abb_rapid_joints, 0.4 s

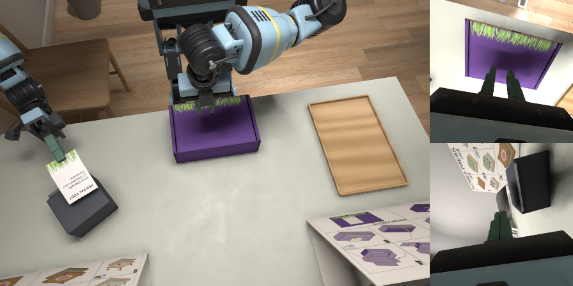R joints 72 72 -114 94 -98 -40 85, 492 -392 127, 89 43 -13, -12 -5 -99, 0. L joints 71 7 -70 87 61 -102 71, 427 -20 155, 0 -2 -100, 1 100 -2, 22. Torso joints 511. Base. Camera 820 -48 784, -42 5 -91, 16 99 -2
T_ROB_R: MoveAbsJ [72.4,72.1,-113.6,94.2,-98.1,-40.4,84.6], vmax, fine, tool0;
T_ROB_R: g_MoveTo 0.0;
T_ROB_L: MoveAbsJ [71.3,6.8,-70.1,87.2,61.3,-102.2,71.5], vmax, fine, tool0;
T_ROB_L: g_MoveTo 22.2;
Set_torso [511.4];
Set_base [0.0,0.0,0.0];

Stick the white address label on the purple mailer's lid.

T_ROB_R: MoveAbsJ [62.8,71.4,-110.4,117.7,-61.0,-59.3,41.7], vmax, fine, tool0;
T_ROB_L: MoveAbsJ [71.4,6.8,-70.1,87.3,61.3,-102.3,71.5], vmax, fine, tool0;
